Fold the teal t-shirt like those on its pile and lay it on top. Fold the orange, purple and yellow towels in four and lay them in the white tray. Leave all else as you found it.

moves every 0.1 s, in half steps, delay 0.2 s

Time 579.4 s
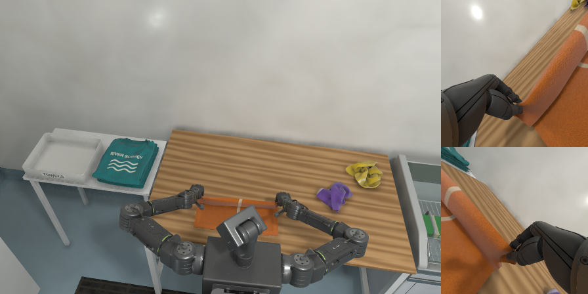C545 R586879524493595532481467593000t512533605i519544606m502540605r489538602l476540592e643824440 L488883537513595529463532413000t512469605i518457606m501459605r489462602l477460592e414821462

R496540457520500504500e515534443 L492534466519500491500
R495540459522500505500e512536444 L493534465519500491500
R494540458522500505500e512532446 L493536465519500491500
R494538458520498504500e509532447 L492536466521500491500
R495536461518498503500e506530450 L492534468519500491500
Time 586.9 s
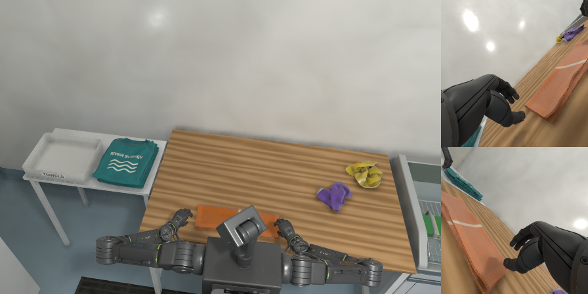C545 R583885492478582554469442576024t512521604i518558605m504558605r490558602l477560592e651829411 L473885504530582548456557431024t512479604i518442605m503442605r489442602l477440592e398823427

Rt500499500m500501500r500501500l500501500 Le503534471
R477498508497494497500t500494500i500506500m500506500r500507500l500506500 L482500497501502498500e503528471
R451496519494484493500t500488500i500512500m500512500r500511500l500511500 L469494496501506498500e500510474
R427496530489474491500t500484500i500516500m500515501r500513501l501513500 L460490498501508498500e497498475
R413494533488468488500t500485500i500514500m500514500r500514500l501511499 L457490499503510499500
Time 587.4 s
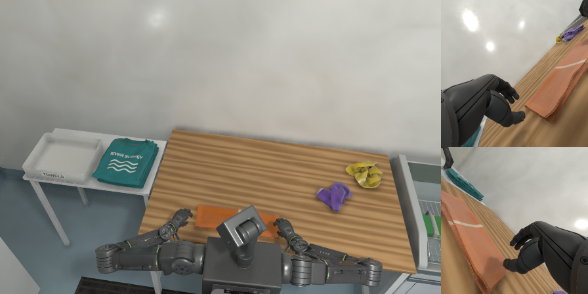C545 R581885492478582552468443576030t512518605i518561605m504561605r490561602l477563592e651830412 L473885504531583547455556431024t512479604i518442605m503442605r489442602l477440592e398829421

R407492535488464488500e484492576 L462488504503510497500
R407492535488464488500l500504498e480482585 L455490505503510499500
R407492535488464488500e474472593 L449492503500508500500e523550455
R407492535488466488500e469462595 L447496502500508500500e522544464
R407494535488466488500 L449496503500508500500e515526480
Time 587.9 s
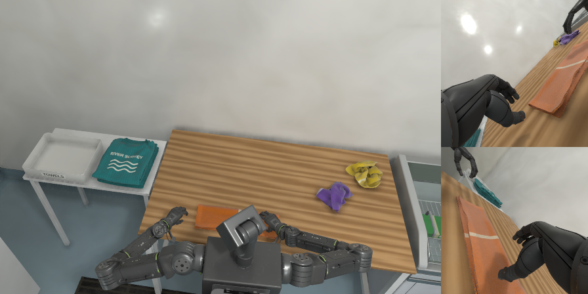C545 R564885499475588539447453571063t512501605i518577606m504577605r490577602l478575592e646832427 L466883504534582546451557434024t512479604i518442605m503442605r489442602l477440592e401838410

R407496535486466488500 L451496503500508500500e508510492
R407496535486464488500 L455494503500508500500e503502499
R410494534486464488500 L458494502500508500500e499498502
R410494534486466488500 L459492500500508500500e496496505
R410496534488466488500 L458492502500508500500e493494506
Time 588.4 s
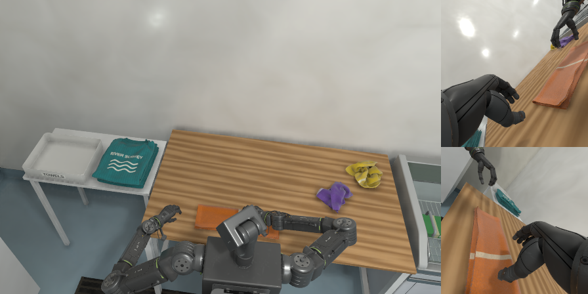C545 R546884505474593524427464559063t512501605i518577605m504577605r490577602l478576591e635823452 L458880505537582544448558437024t512479604i518442605m503442605r489442602l477440592e407849402

R413502533490470487500 L462492502500510500500e494492510
R418510531493474486500 L467496501500510500500e493492512
R421516528495476485500 L471498501500510500500e493492512
R425522525495478485500 L473500502500510500500e494492515
R423524524495480485500 L475500503500510500500e494492515
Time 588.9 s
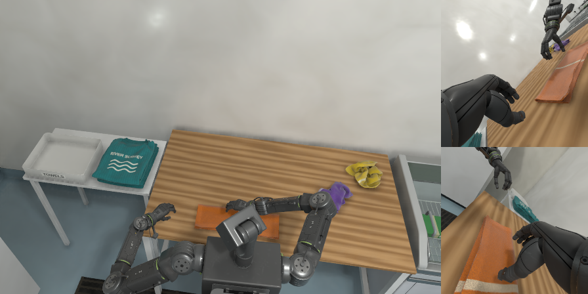C545 R528885512478597511413475543063t512501605i518577605m504577605r490577602l478576591e612806471 L452878506540582541444558441024t512479604i518442605m503442605r489442602l477440592e409851402

R424526522495480485500 L475500503500510500500e493492517
R421526523497480486500 L475502503500510500500e493492517
R423526524497480486500 L475500503500510500500e493492517
R421524523497480486500e398508501 L475500503500510500500
R421524523497480486500e414530499 L475500503500510500500
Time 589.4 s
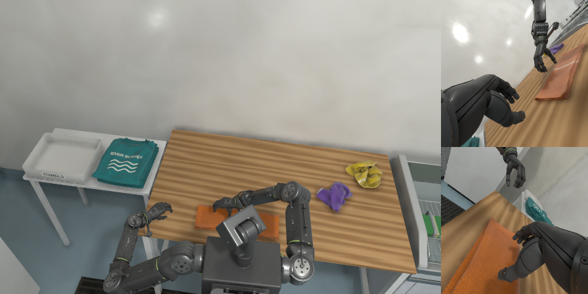C545 R513890517487599505406486530063t512501605i518577605m504577605r490577602l478576591e584798479 L447878506543582539439558445024t512479604i518442605m503442605r489442602l477440592e409852405

R422526522497480486500e432548498 L477500503500510500500
R424528522497480486500e437562495 L477500503500510500500
R438530518496486488500e458562496 L480500502500508500500
R460532512499492493500
R480534507
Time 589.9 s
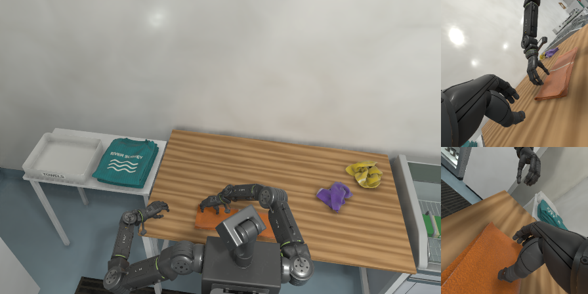C545 R498894521496600501401496516063t512501605i518577605m504577605r490577602l478576591e561804478 L443877507545582536436558450024t512479604i518442605m503442605r489442602l477440592e408851408

R490534504
R495532502
R495528502e522528505
R497524501e526520504
R497524501e524520504
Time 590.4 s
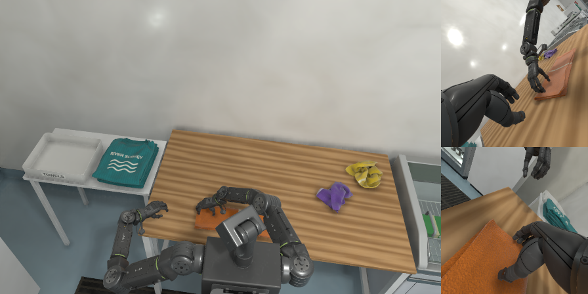C545 R495901522498600500401498514063t512501605i518577605m504577605r490577602l478576591e555814476 L443877507546582535435558450024t512479604i518442605m503442605r489442602l477440592e408851409

R497518501e522514505
R497512501
hold
hold
hold
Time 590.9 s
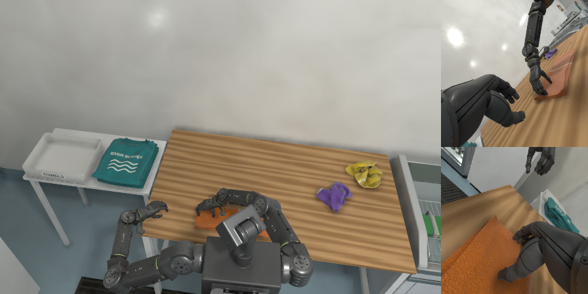C545 R495904522498600500401498514063t512501605i518577605m504577605r490577602l478576591e556819476 L442877507546582535435558450024t512479604i518442605m503442605r489442602l477440592e408851409

hold
hold
Rt500501500 L496504498
L496506498
hold
Rt501501500
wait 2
R500504500t500504500i500497500m500496500r500496500l499497500
R503502499t500505500i500496500m500495500r500494500l499495500
R504502500t500505500i500496500m500495500
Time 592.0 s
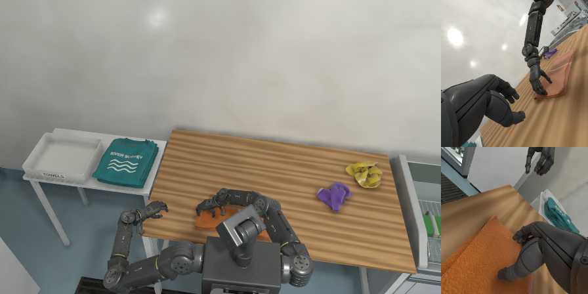C545 R495904522498600501401498514063t513501604i518577605m504577605r490577602l478576591e556819476 L442877507546582535435558450024t512479604i518442605m503442605r489442602l477440592e408851409

R504502500t500505500i500496500m500495500r500495500e535498510
R504504500t500505500i500496500m500495500r500495500l500497499e536498508
R504504500t500505500i500495500m500495500r500495500l500495500e536500508
R504504500t500505500i500495500m500495500r500495500l500494500e534498508
R505502498t500505500i500495500m500495500r500495500l500494500e536496508
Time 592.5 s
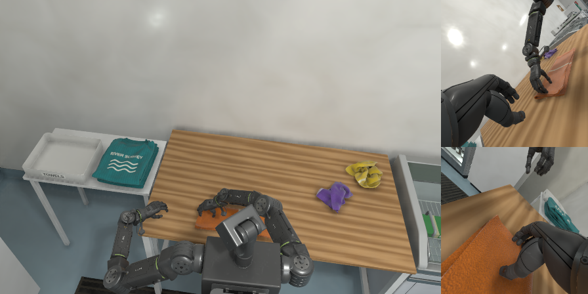C545 R496904522498600501401498514052t513507604i518572605m504571605r490570602l477570591e558819477 L442877507546582535435558450024t512479604i518442605m503442605r489442602l477440592e408851409

R505502498t500505500i500495500m500495500r500495500l500494500e536496508
R506502500t500505500i500495500m500495500r500495500l500494500e534498508
R504502500t500504500i500495500m500495500r500495500l500495500e534500508
R505504498t500505500i500495500m500495500r500495500l500495500e534498506
R505504498t500505500i500494500m500495500r500495500l500495500e534496506
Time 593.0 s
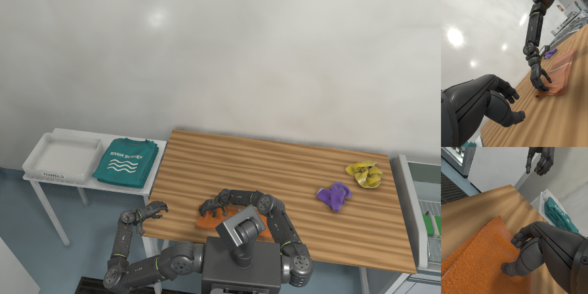C545 R497904522498600501401498514039t513513604i518565606m504564605r490562602l477560592e561819477 L442877507546582535435558450024t512479604i518442605m503442605r489442602l477440592e408851409

R505502498t500505500i500494500m500495500r500495500l500495500e532496507
R506502500t500505500i500494500m500495500r500495500l500495500e534500506
R506502500t500505500i500494500m500495500r500495500l500495500e534500506
R507504499t500505500i500494500m499495500r500495500l500495500e534500506
R505504498t500505500i500493500m499495500r500495500l500495500e533498505
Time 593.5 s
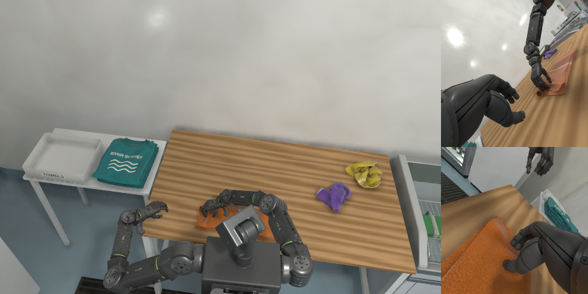C545 R499904522498600501401498514026t513518605i518557606m504556605r490555602l476553592e563819478 L442877507546582535435558450024t512479604i518442605m503442605r489442602l477440592e408851409

R505502498t500506500i500493500m500495500r500495500l501495500e532500507
R504502500t500506500i500492499m500495500r500495500l501495500e535502504
R506502500t500507500i500491499m500494500r500495500l500495500e537506505
R507504499t500508500i500491499m500494500r500495500l500495500
R505506498t500503499i500492498m500493499r500494500l500496500
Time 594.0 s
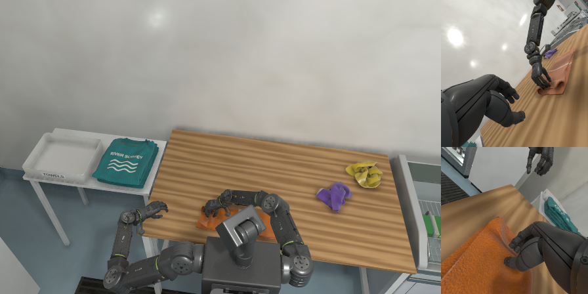C545 R501904522498600501401498514014t512523605i518551606m503550606r490548602l477545592e566820478 L442877507546582535435558450024t512479604i518442605m503442605r489442602l477440592e408851409

R505506498i500491498m500492499r500494500
Ri499495499m500492499r500493499
Rt501506499
Rt502519495i499492497m501496497
Rt504532489i499485494m501493495
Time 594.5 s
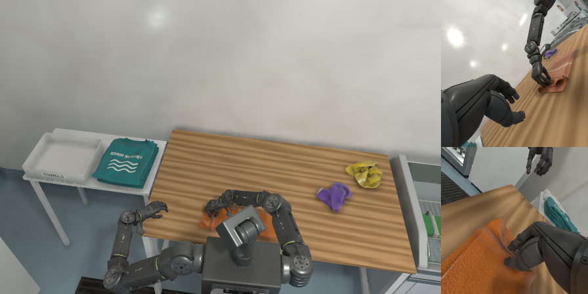C545 R502903521498600501401497514009t512522605i518544606m503544607r489542603l477540592e568820478 L442877507546582535435558450024t512479604i518442605m503442605r489442602l477440592e408851409

Rt505540481i498481490m502490493
Rt505539482
Rr502494497
hold
Ri498480490
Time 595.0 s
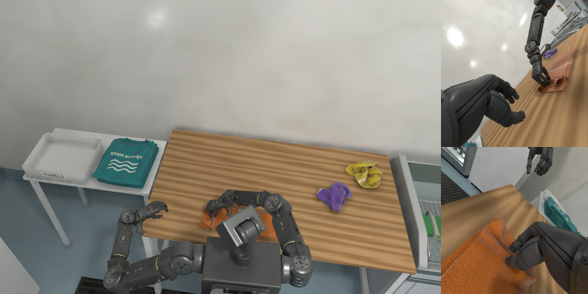C545 R502903521498600501401498514005t511525605i517544606m501543606r489540603l477540592e568820478 L442877507546582535435558450024t512479604i518442605m503442605r489442602l477440592e408851409

Rm503489494r501495497
R498504499
R501496498i498479490e533498503
R503486497e539492505
R505478498
R507474499
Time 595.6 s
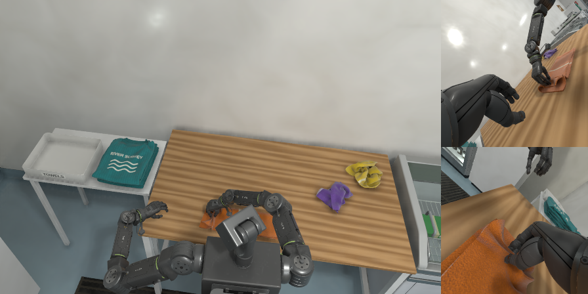C545 R503903522498600501401498514005t513526605i518544606m506544606r489538602l477540592e569820478 L442877507546582535435558450024t512479604i518442605m503442605r489442602l477440592e408851409

R514474497499500502500e552484504
R521476496500500504500e563490505
R526476496e572486500
R528476494500500504500
R528476494500500504500
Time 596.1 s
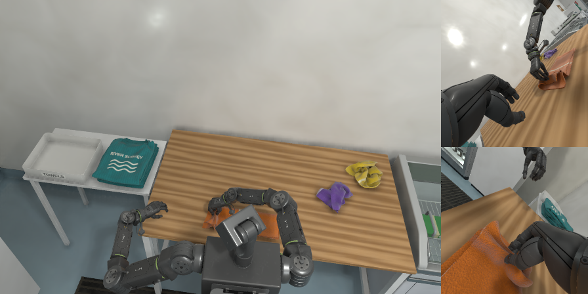C545 R506898521496600501401496514005t513526605i518544606m506544606r489538602l477540592e574817479 L442877507546582535435558450024t512479604i518442605m503442605r489442602l477440592e408851409

R529476493500500506500 L496504500
R528476494501500507500
R526478496
R517486496
R508494497499500502500
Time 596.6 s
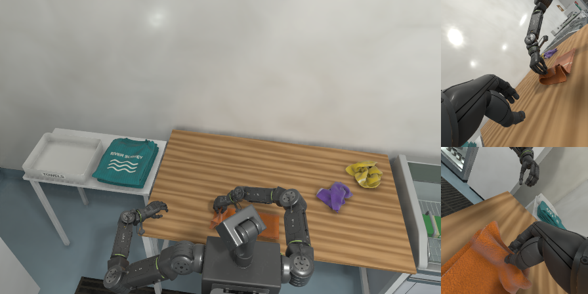C545 R512892520492600501401492514005t513526605i518544606m506544607r489538602l477540592e584813479 L442877507546582535435558450024t512479604i518442605m503442605r489442602l477440592e408851409

hold
hold
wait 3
R498502499
hold
R499504497
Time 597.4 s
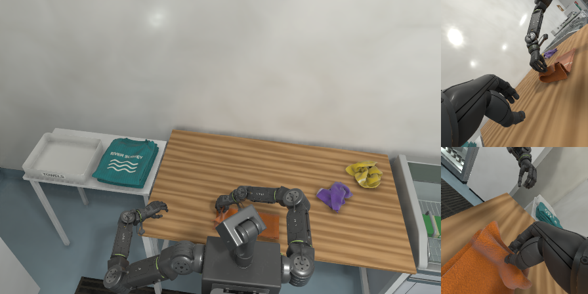C545 R514891520491600501401491514005t513526605i518544606m506544607r489538602l477540592e587812479 L442877507546582535435558450024t512479604i518442605m503442605r489442602l477440592e408851409

hold
R499502497
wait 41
R512488496501500503500
R528476494501500507500
R542464494502500512500
R547462491502500512500
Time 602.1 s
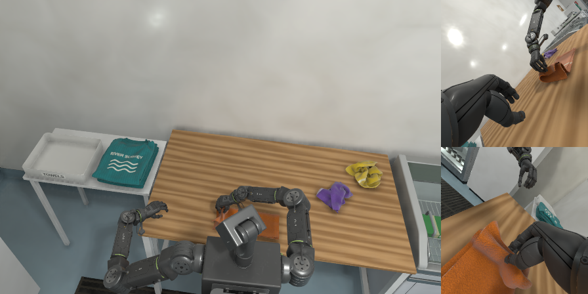C545 R514891520491600501401491514005t513526605i518544606m506544607r489538602l477540592e588812479 L442878507546582535435558450024t512479604i518442605m503442605r489442602l477440592e408851409

R547460491502500512500
R547460491502500512500
R547460491501500513500
R547460491501500513500t504536482m498487493
R547460491501500513500
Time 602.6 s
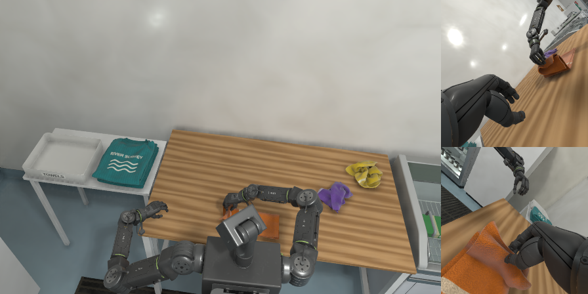C545 R524883518483599503402483514005t513526605i518544606m506544607r489538602l477540592e601809476 L442877507546582535435558450024t512479604i518442605m503442605r489442602l477440592e408851409

R547464491501500513500
R545478491503498514500
R542494492502498516500
R542506492503500519500
R542510494502500520500
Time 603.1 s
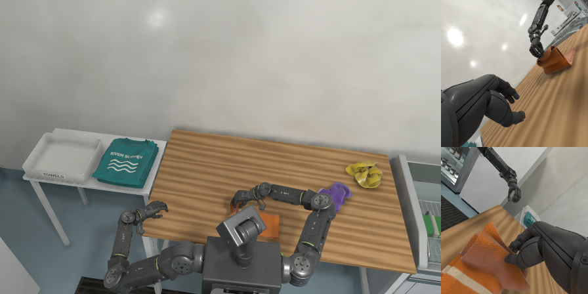C545 R533875517474597504404474514005t513526605i518544606m507544607r489538602l477540592e614809470 L442877507546582535435558450024t512479604i518442605m503442605r489442602l477440592e408851409

R540512493502500520500
R540514493502500520500
R538518492502500520500
R535526493504500521500
R534530492504500521500
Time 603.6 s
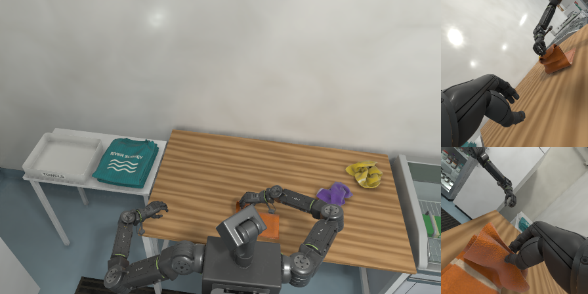C545 R542877516461592505409461513005t513527605i518544606m507544607r489538602l477540592e624819463 L442877507546582535435558450024t512479604i518442605m503442605r489442602l477440592e408851409

R534532492502500520500
R533532494502502520500
R533534494502500520500
R533534494504500521500
R534534492504500521500
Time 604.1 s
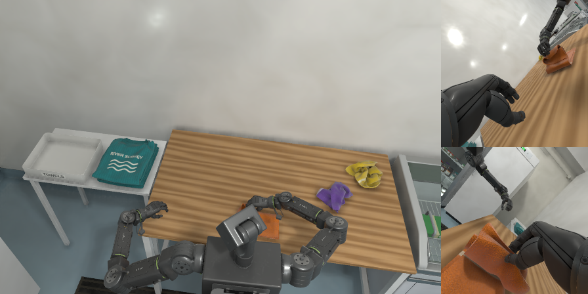C545 R549882515448585507415448512005t513527605i518545606m507545607r489538602l477540592e628830456 L442877507546582535435558450024t512479604i518442605m503442605r489442602l477440592e408851409

R532534492504500521500
R532534492502500520500
R531532493503500519500
R531532493502500516500
R531532493501500513500
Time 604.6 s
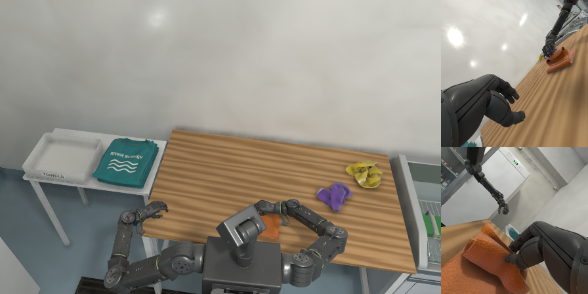C545 R556888514436577509424436510005t513527605i518545606m507545607r489538602l477540592e629839451 L442877507546582535435558450024t512479604i518442605m503442605r489442602l477440592e408851409

R531532493501500513500
R531534493502500512500
R529530493502500512500
R519522495
hold
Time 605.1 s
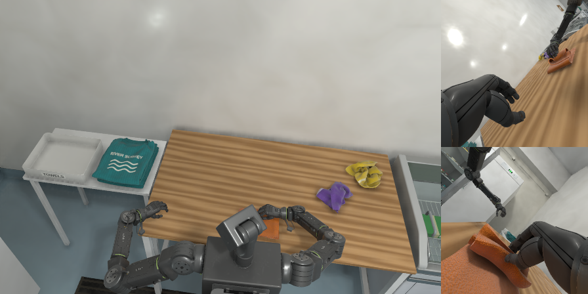C545 R563894513429570510431428509005t513527605i518545606m507545607r489538602l477540592e627845448 L442877507546582535435558450024t512479604i518442605m503442605r489442602l477440592e408851409

hold
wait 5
R497498497
hold
hold
hold
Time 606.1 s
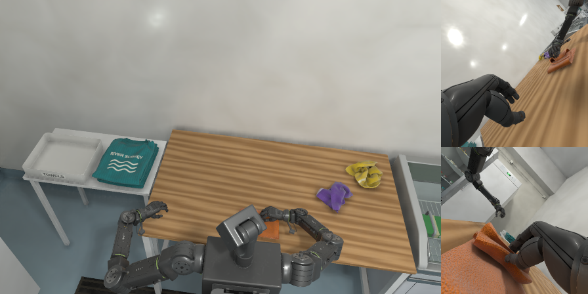C545 R565897513427567510433426509005t513527605i518545606m507545607r489539602l477540592e626847448 L442877507546582535435558450024t512479604i518442605m503442605r489442602l477440592e408851409

R503504497
R508506497
R510510496
R512510498
hold
R503504497
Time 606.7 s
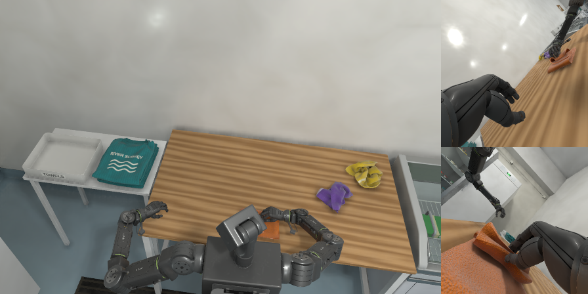C545 R567898513427567510433426509005t513527605i518545606m507545607r489539602l477540592e626847448 L442877507546582535435558450024t512479604i518442605m503442605r489442602l477440592e408851409

hold
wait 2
Rt503534484
R496496498t502525490i499487494m497493495r500503500l498505501
Rt500505498i500505500m497506498r500511501l498516501
R496494498t499490500i499515499m498517499r499522501l499522501
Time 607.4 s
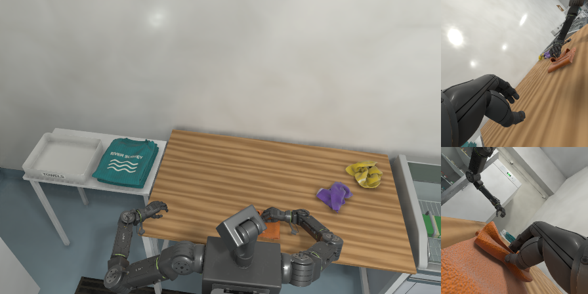C545 R568899513427567510433426509005t513527605i518545606m507545607r489539602l477540592e626848448 L442877507546582535435558450024t512479604i518442605m503442605r489442602l477440592e408851409

R497494497t499487500i499516499m499513498r501522501
R497492497t499486500i498516498m499514498r501514499l501509499
R497492497t500493500i499507499m499505499l502505499
R499494497t500499500i500502500
R506494496
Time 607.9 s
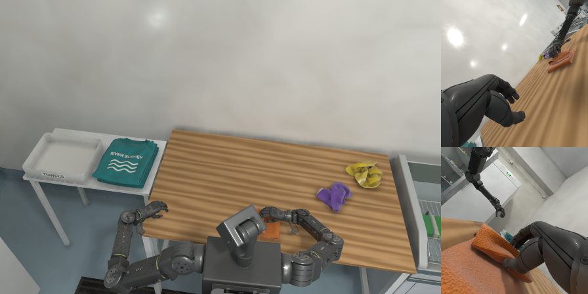C545 R568898513427567510433426509031t513517605i518561605m504561605r489562603l475562593e626847448 L442877507546582535435558450024t512479604i518442605m503442605r489442602l477440592e408851409

R515496495i501498500m500499500
R522496494i500499500
R524496495
R526496494
R526494494
